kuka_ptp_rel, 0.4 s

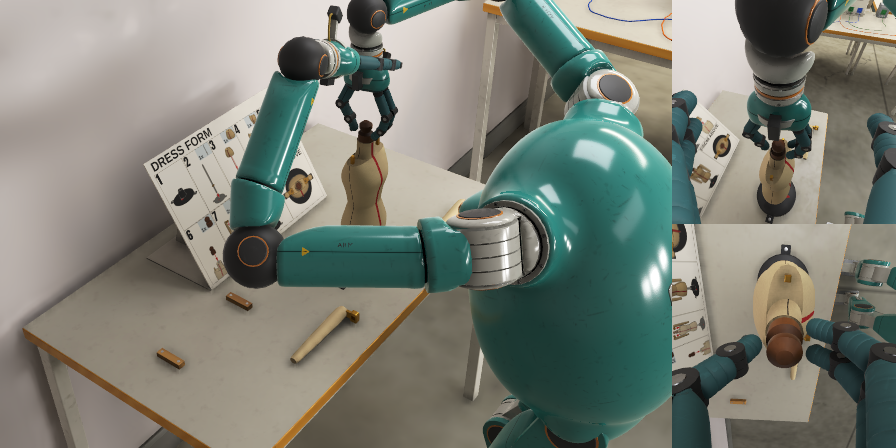R joints 129 54 -90 99 -63 86 63, 453 -78 1071, 0 -1 -100, -99 -10 1, 34, tips 0 -26 145, 12 25 146, -12 25 147. L joints 86 57 -21 115 -76 63 -88, 431 0 1257, 19 -90 -39, -98 -21 0, 126, tips 0 75 145, 12 -74 147, -12 -74 147. Torso joints 449. Base. Camera -303 1136 1915, 45 -66 -60, -83 -56 0

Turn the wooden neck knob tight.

R: PTP_REL {A1 0.00, A2 -0.07, A3 0.00, A4 -0.14, A5 0.01, A6 0.03, A7 -0.06}
R: GRIP(18.4)
R: SET_thumb({thumb_x 0.0, thumb_y 5.6, thumb_z 0.0})
R: SET_index({index_x 0.0, index_y -4.9, index_z 0.0})
R: SET_middle({middle_x 0.0, middle_y -6.5, middle_z 0.0})
